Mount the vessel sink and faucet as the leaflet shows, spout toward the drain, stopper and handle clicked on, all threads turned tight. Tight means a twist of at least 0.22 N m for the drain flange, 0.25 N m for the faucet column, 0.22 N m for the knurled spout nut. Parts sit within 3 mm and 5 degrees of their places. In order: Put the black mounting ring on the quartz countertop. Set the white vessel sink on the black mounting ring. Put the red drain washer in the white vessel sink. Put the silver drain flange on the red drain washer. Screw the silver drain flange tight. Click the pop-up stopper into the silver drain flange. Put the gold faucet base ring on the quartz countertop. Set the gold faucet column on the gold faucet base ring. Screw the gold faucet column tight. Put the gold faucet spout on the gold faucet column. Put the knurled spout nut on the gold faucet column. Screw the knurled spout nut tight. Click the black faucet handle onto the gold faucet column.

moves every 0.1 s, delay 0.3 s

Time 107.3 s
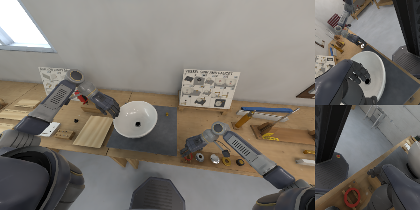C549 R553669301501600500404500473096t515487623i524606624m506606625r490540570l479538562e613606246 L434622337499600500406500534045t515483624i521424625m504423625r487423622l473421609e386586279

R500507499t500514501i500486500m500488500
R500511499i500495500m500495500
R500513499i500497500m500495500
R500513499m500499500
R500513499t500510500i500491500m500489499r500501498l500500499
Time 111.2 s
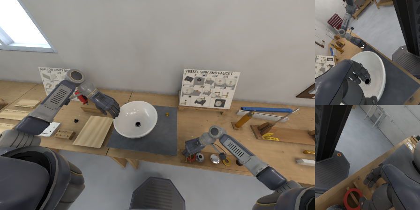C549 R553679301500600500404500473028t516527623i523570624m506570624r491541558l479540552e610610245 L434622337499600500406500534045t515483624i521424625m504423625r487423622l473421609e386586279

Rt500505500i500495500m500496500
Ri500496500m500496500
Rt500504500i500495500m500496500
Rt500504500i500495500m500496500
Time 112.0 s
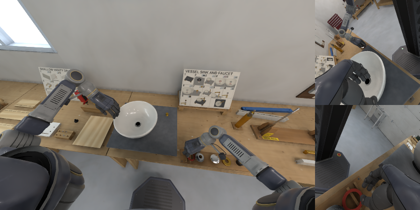C549 R553679301500600500404500473013t515532624i524560625m506561625r490540566l479539560e610610245 L434622337499600500406500534045t515483624i521424625m504423625r487423622l473421609e386586279

Rt500505500i500495500m500496500
Rt500505500m500495500
R501500499i500499500m500498500
R503501499t500505498i499496499m500498499l500501499
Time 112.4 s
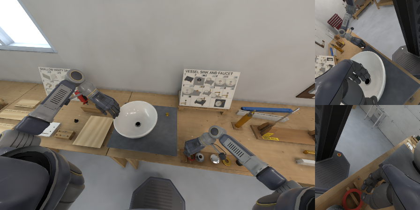C549 R553679301500600500404500473003t515537624i524554626m506556625r490540566l479539560e610610245 L434622337499600500406500534045t515483624i521424625m504423625r487423622l473421609e386586279

R505503499t501509497i498494498m500496498r500501497l501501498
R506504499t501511495i498493497m500495497r500500497l501500497
R506504498t500504499i499497499m500499500r500500497l501501497
R505504498t500503499i500498499r500500497
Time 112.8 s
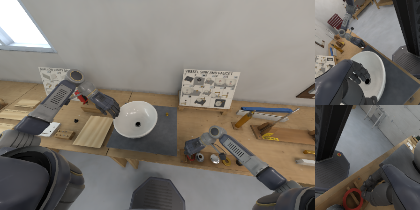C549 R553679301500600500404500473000t515542624i524552626m506552625r490540566l479539559e610610245 L434622337499600500406500534045t515483624i521424625m504423625r487423622l473421609e387586279

R505504499l500500498
R506504499r500501498l500500498
R506504499i499498499l500500499
R506505499
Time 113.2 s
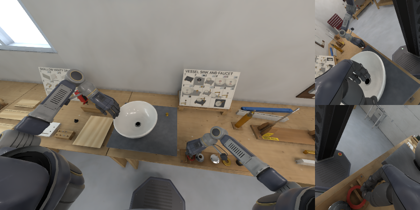C549 R556681301500600500404500472000t515542624i524550626m506552625r490540562l479540556e610610244 L434622337499600500406500534045t515483624i521424625m504423625r487423622l473421609e386586279

R504506499
R502506499
R501507499
R500508499
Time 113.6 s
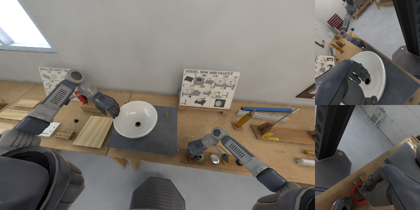C549 R558683301500600500404500473000t515542624i524551625m506552625r490541560l478540554e610610244 L434622337499600500406500534045t515483624i521424625m504423625r487423622l473421609e386586279

R498506499
R495503499
R492501499
R491500499
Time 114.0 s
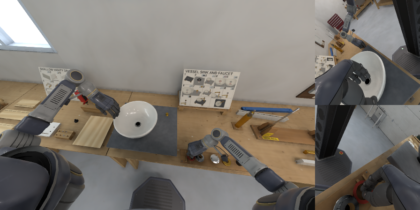C549 R559686301500600500404500473000t515543624i524551625m506552625r490541560l478540554e609611244 L434622337499600500406500534045t515483624i521424625m504423625r487423622l473421609e386586279

R490500499
R490499499
R491497499
R494495499
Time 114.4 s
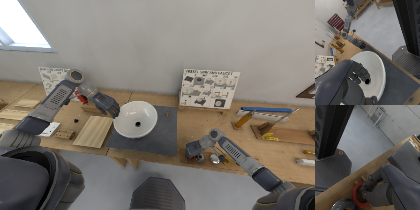C549 R556687301500600500404500472000t515542624i524550625m506552625r490541560l478540554e608612245 L434622337499600500406500534045t515483624i521424625m504423625r487423622l473421609e386586279

R497493499
R500492499
R501494499
hold
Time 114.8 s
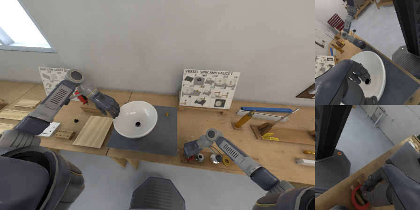C549 R552686301500600500404500473000t515542624i524550625m506552625r490541560l478540554e607613245 L434622337499600500406500534045t515483624i521424625m504423625r487423622l473421609e387586279

hold
hold
R503501500e502497503
R505501500
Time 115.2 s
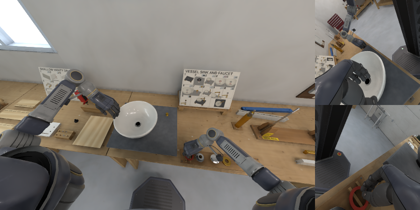C549 R552684301500600500404500473000t515542624i524550625m506552625r490541560l478540554e607612245 L434622337499600500406500534045t515483624i521424625m504423625r487423622l473421609e386586279

R507502501
R508504501
R506506500
R502506499
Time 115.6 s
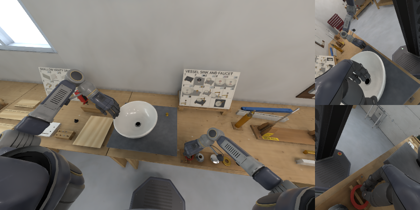C549 R553685301500600500404500472000t515542624i524550625m506552625r490541560l478540554e608612246 L434622337499600500406500534045t515483624i521424625m504423625r487423622l473421609e387586279

R498504499
R496502498
R494500498
R492499497
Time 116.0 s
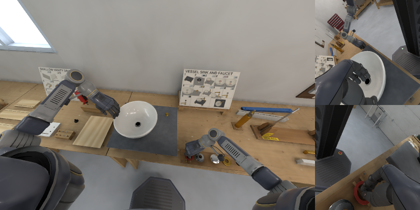C549 R555687301500600500404500473000t515542624i524550625m506552625r490541560l478540554e608612246 L434622337499600500406500534045t515483624i521424625m504423625r487423622l473421609e386586279

R491500497
R493500498
R496499498
hold
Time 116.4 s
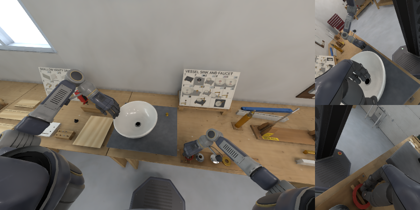C549 R552687301500600500404500473000t515542624i524550625m506552625r490541560l478540554e607613246 L434622337499600500406500534045t515483624i521424625m504423625r487423622l473421609e387586279

R500497499
R500493499
R500491499
R501492499
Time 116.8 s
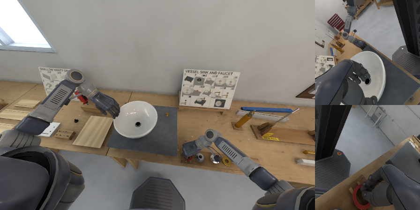C549 R550687300500600500404500473000t515542624i524550625m506552625r490541560l478540554e606613246 L434622337499600500406500534045t515483624i521424625m504423625r487423622l473421609e387586279

hold
hold
hold
hold
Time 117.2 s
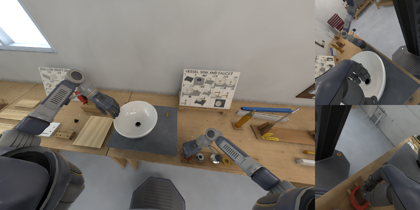C549 R550684300500600500404500472000t515542624i524550625m506552625r490541560l478540554e607613245 L434622337499600500406500534045t515483624i521424625m504423625r487423622l473421609e387586279

R500499499t501503499
Rt500493501i501507501m500508501r500500502l501500502
Rt500476502i503523502m501525502r500500503l501499503
Rt500465501i500535501m500531501r500500504l501498503
Rt500470499i499529499m500528499r500500502l500499503
Ri498517498r500500502
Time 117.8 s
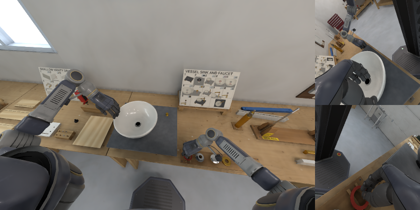C549 R550684300500600500404500473001t515539624i524554626m506556625r490541561l479540555e607612245 L434622337499600500406500534045t515483624i521424625m504423625r487423622l473421609e387586279

Rr500500502
hold
hold
hold
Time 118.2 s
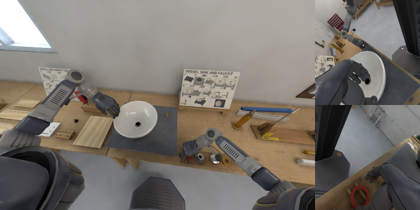C549 R550684300500600500404500473067t515506624i524587626m507588625r490541565l479539559e607612245 L434622337499600500406500534045t515483624i521424625m504423625r487423622l473421609e387586279

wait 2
R501500500
hold
R501499499
R501499499
R502499499
hold
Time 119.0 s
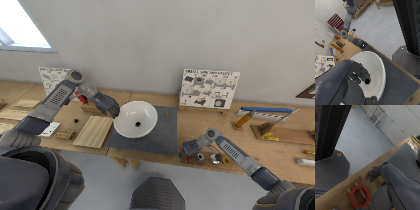C549 R550684301500600500404500473069t515505624i524588625m507589625r490541566l479539559e607612246 L434622337499600500406500534045t515483624i521424625m504423625r487423622l473421609e387586279

R501499500
hold
R501500500
hold
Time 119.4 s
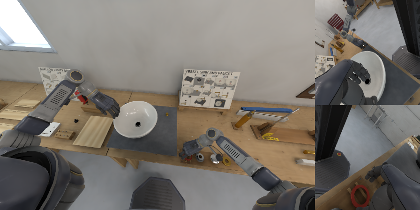C549 R551684301500600500404500473069t515505624i524588625m507589625r490541566l479539559e608612245 L434622337499600500406500534045t515483624i521424625m504423625r487423622l473421609e387586279

R501499499
R501499499
hold
R501500500
R502499500
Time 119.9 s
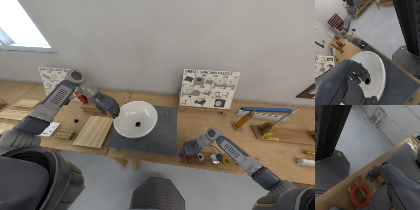C549 R551684301500600500404500473069t515505624i524588625m507589625r490541566l479539559e608612246 L434622337499600500406500534045t515483624i521424625m504423625r487423622l473421609e387586279

hold
hold
R501500499
R501501499
R501504499
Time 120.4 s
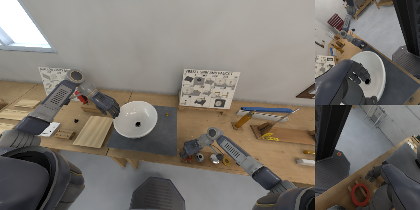C549 R552683301500600500404500473069t515505624i524588625m507589625r490541566l479539559e608612246 L434622337499600500406500534045t515483624i521424625m504423625r487423622l473421609e387586279

R500508499
R500510499
R500511499
R500508499
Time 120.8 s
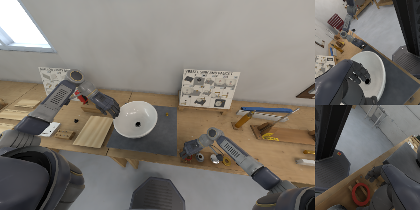C549 R552685301500600500404500473069t515505624i524588625m507589625r490541566l479539559e608612246 L434622337499600500406500534045t515483624i521424625m504423625r487423622l473421609e387586279

R500504499
hold
R501500499
R501500499
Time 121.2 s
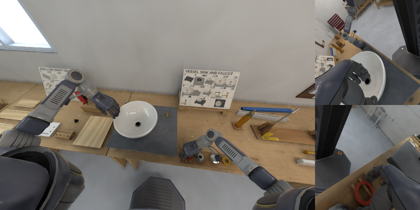C549 R552689301500600500404500473069t515505624i524588625m507589625r490541566l479539559e606614246 L434622337499600500406500534045t515483624i521424625m504423625r487423622l473421609e387586279

hold
Rt500507500i500496500m500496500
Ri500495500m500495500
Rt500507500i500495500m500495500
Rt500505500i500495500m500495500
Rt500504500i500495500m500495500
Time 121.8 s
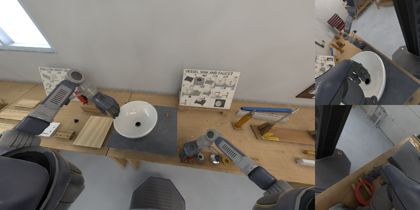C549 R552689301500600500404500473064t515508624i524586625m507587625r490541566l479539559e606614246 L434622337499600500406500534045t515483624i521424625m504423625r487423622l473421609e387586279

Rt500504500i500495500m500495500
Rt500501500i500499500m500499500
Rt501506500i499498500m500499500r500500499
Rt501511499i499497499m500497499r500500497l501501498
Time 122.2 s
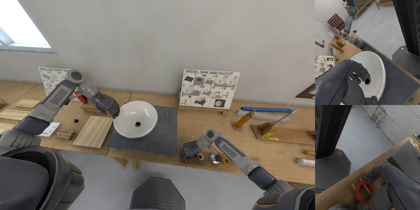C549 R552689301500600500404500473054t515512624i524581625m507581625r490541566l479539559e606614246 L434622337499600500406500534045t515483624i521424625m504423625r487423622l473421609e387586279

Rt501512499i499495500m500495499
Rr500500497l501501497
Rt500512499i500493500m500493499r500500497
Rl500500498
Rr500500497l500500498
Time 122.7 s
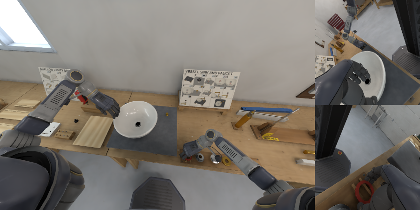C549 R552689301500600500404500473052t515514624i524581625m506581625r490541564l479539558e606614246 L434622337499600500406500534045t515483624i521424625m504423625r487423622l473421609e387586279

hold
Rm500494499r500501497l500501498
R500497499e503497503
R500495499i499494499r500501497l500501498
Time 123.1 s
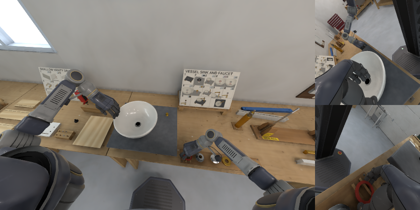C549 R552689301500600500404500473052t515514624i524580626m506581625r490541560l479540554e606614246 L434622337499600500406500534045t515483624i521424625m504423625r487423622l473421609e387586279

R500492499
R500489499
R501485499r499501499l500501499
R500483499
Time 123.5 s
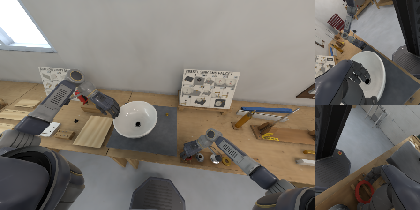C549 R552688301500600500404500472052t515514624i524580625m506581625r490542557l478541552e607613246 L434622337499600500406500534045t515483624i521424625m504423625r487423622l473421609e387586279

R500485499
R500489499
R501494499
hold
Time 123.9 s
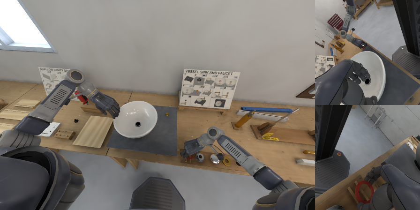C549 R552681301500600500404500473052t515514624i524580625m506581625r490543556l478542551e609611246 L434622337499600500406500534045t515483624i521424625m504423625r487423622l473421609e386586279

R500499499
hold
R500499499
R500494499500501500500
R500487499500502500500
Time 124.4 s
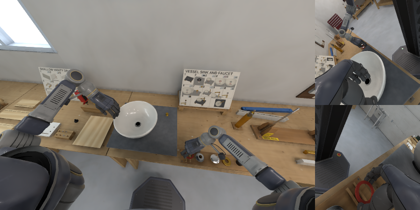C549 R552679301500600500404500473052t515514624i524580625m506581625r489543556l478542551e609610245 L434622337499600500406500534045t515483624i521424625m504423625r487423622l473421609e386586279

R500476499500505500500
R500464499500507500500e510489495
R501455499500508500500e512486495
R501450499500509500500e511486495
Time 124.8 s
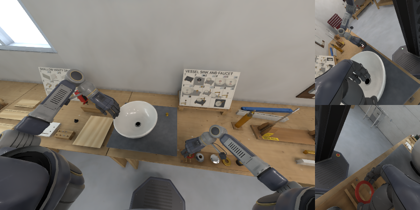C549 R552676301500600500403500474052t515514624i524580625m506581625r489543556l478542551e610610245 L434622337499600500406500534045t515483624i521424625m504423625r487423622l473421609e387586279

R500448499500510500500e510486496
R500448499500510500500e510486499
R500448499500509500500e510485502
R498450500499509500500e509485506
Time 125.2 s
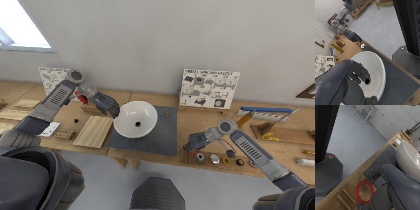C549 R552655301500600500401500488052t515514624i524580625m506581625r489543556l478542551e615605242 L434622337499600500406500534045t515483624i521424625m504423625r487423622l473421609e386586279

R492456504499510500500e507486513
R485465508500510500500e504488520
R474477514500510500500e500492529
R465488520500510500500e495495538
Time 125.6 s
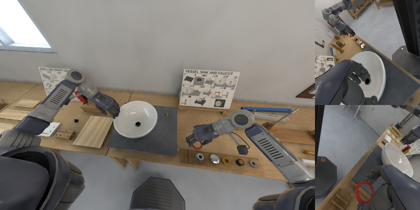C549 R551632302500600500400500503052t515514624i524580625m506581625r489543556l478542551e619598242 L434622337499600500406500534045t515483624i521424625m504423625r487423622l473421609e386586279

R459495524500509501500e489497544
R456499525500509501500
R455500525501510500500
R455500525501510500500
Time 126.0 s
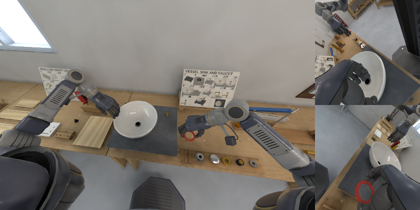C549 R541624308500600500401501516052t515514624i524580625m506581625r489543556l478542551e619594254 L434622337499600500406500534045t515483624i521424625m504423625r487423622l473421609e386586279

R455500525501510500500
R455500525501510500500e469493542
R455500526501510500500e467491539
R455500526501510500500e462492536
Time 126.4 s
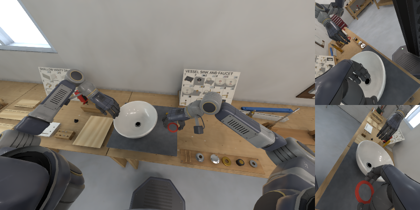C549 R519623320500600499405500531052t515514624i524580625m506581625r489543556l478542551e610592275 L434622337499600500406500534045t515483624i521424625m504423625r487423622l473421609e387586279

R456500526501510500500e461493531
R456500526501510500500e459493528
R456501525501510501500e457492525
R457501525501510501500
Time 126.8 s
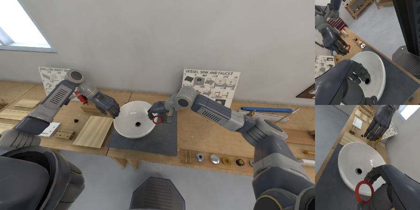C549 R501623330500600499410501544052t515514624i524580625m506581625r489543556l478542551e595589292 L434622337499600500406500534045t515483624i521424625m504423625r487423622l473421609e387586279

R459503525501510500500t502512499
R463507523501510500500
R472518517501510500500
R482528512501510500500e476506501
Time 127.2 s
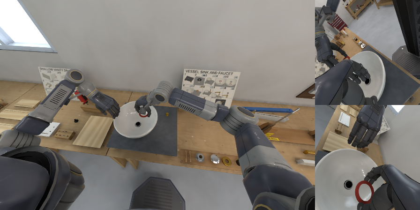C549 R479623343500600499418500558052t515514624i524580625m506581625r489543556l478542551e577585303 L434622337499600500406500534045t515483624i521424625m504423625r487423622l473421609e387586279

R492535506501509500500e485511497
R499536502501508500500e492515494
R502529499501506500500e496513495
R502518499
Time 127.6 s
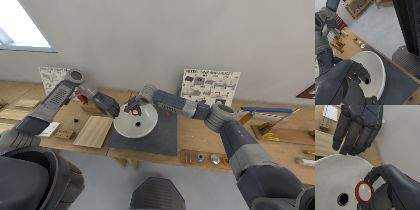C549 R467632350500600500428500569052t516514624i524580625m506580625r489543556l478542551e562585306 L434622337500600500406500534045t515483624i521424625m504423625r487423622l473421609e387586279

R501507499500501500500
R501502499t500512498m500495499
hold
hold
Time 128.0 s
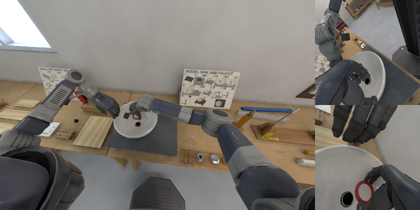C549 R467643350500600500433500574052t516514624i524580625m506580625r489543556l478542551e559590304 L434622337499600500406500534045t515483624i521424625m504423625r487423622l473421609e387586279

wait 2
R502499499
hold
R502499498
hold
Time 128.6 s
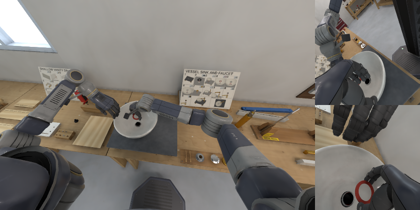C549 R467643351500600500433500574052t515514624i524580625m506581625r489543556l478542551e559591304 L434622337500600500406500534045t515483624i521424625m504423625r487423622l473421609e387586279

hold
hold
R500504497
R500511495
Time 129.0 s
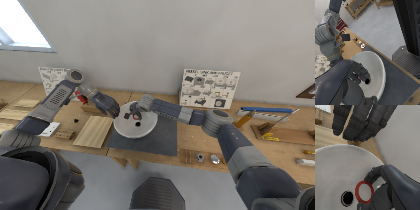C549 R467643350500600500433500574052t515514624i524580625m506581625r489543556l478542551e560591304 L434622337500600500406500534045t515483624i521424625m504423625r487423622l473421609e387586279

R500518493t499512499
R500522492
R500523492
R500522493
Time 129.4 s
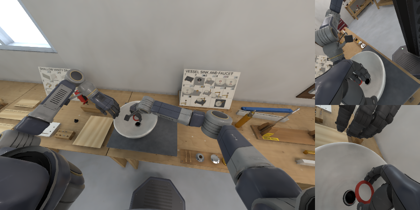C549 R467647349500600500433500574052t515514624i524580625m506581625r489543556l478542551e559592304 L434622337500600500406500534045t515483624i521424625m504423625r487423622l473421609e387586279

R500518494e498506497
R501513496501501500500e498503498
R501507499
R501505499
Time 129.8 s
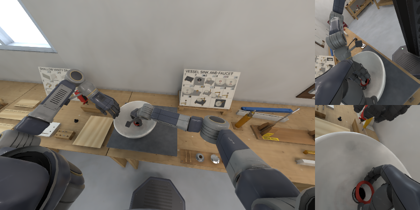C549 R467657347500600500433500574052t514514624i524580625m506581625r489543556l478542551e559597301 L434622337500600500406500534045t515483624i521424625m504423625r487423622l473421609e387586279

hold
R501501498t502512499
hold
hold
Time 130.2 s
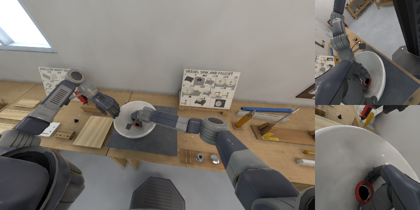C549 R467660347500600501434499575051t514514624i524580625m506580625r489543556l478542551e558599300 L434622337500600500406500534045t515483624i521424625m504423625r487423622l473421609e387586279

R501500497
hold
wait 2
Li500499501
R501500498 Lt499507502i501491502m500496501r500506498l500501500
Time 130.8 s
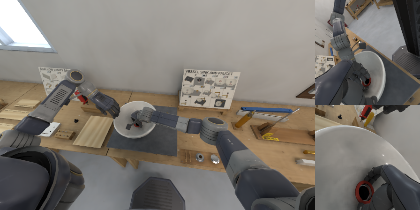C549 R467660346500600501434500575051t514514624i524580625m506581625r489543556l478542551e558599300 L434622337500600500406500534045t515483624i521424625m504423625r487423622l473421609e387586279

Lt499517501i502481501m500486501r501523487l502516497
Lt500524499i503477499m501477500r502534467l505535482
Lt501522497i502481497m502476499r502528453l506537461
Lr502514463l505521456
Lr501503482l501505473
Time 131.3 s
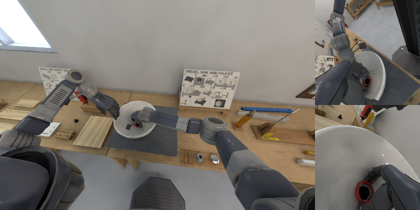C549 R467660346500600501434500575051t514514624i524580625m506581625r489543556l478542551e558599300 L434622337500600500406500534068t515494626i522409627m504414627r488439614l474432608e387586279

Li500498500l500499488
Lr500500498l500499497
Lr500500498l500499497
Rt503512499i498494500 Lr500500498
